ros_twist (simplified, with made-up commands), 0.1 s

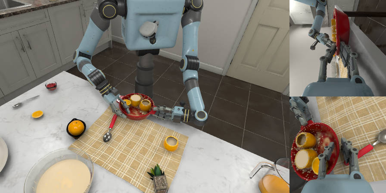R 420 -226 800, 49 52 -70, 54 -81 -23, 22. L 431 -73 804, -52 -84 -12, 9 9 -99, 10. Camera 1028 -346 1454, -72 25 -65, 27 96 7

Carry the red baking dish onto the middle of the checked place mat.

right_twist: {linear: {x: -0.045, y: -0.025, z: -0.010}, angular: {x: 0.02, y: 0.01, z: -0.58}}
right_gripper: {position: 0.022}
left_twist: {linear: {x: 0.000, y: 0.000, z: 0.000}, angular: {x: 0.00, y: 0.00, z: 0.00}}
left_gripper: {position: 0.000}
